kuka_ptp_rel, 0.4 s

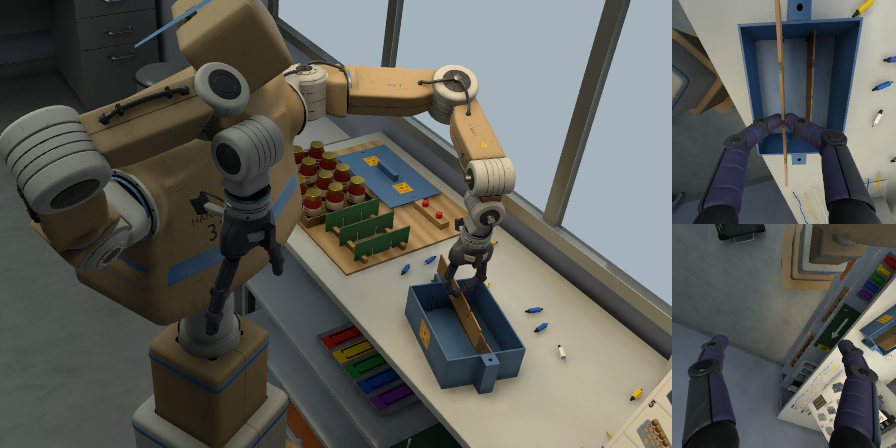R joints 153 31 -104 118 -83 56 84, 266 -222 510, 0 0 -100, 0 100 0, 126, tips 0 -74 146, 0 74 147. L joints 94 41 -116 89 -71 4 5, 393 357 167, -6 5 -100, 69 73 0, 0, tips 0 7 146, 0 -7 146. Torso joints 650. Base. Camera 741 -852 1222, -39 71 -59, 85 53 7

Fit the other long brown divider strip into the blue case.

L: PTP_REL {A1 -2.65, A2 -1.26, A3 -0.53, A4 -3.46, A5 1.71, A6 0.47, A7 -1.86}
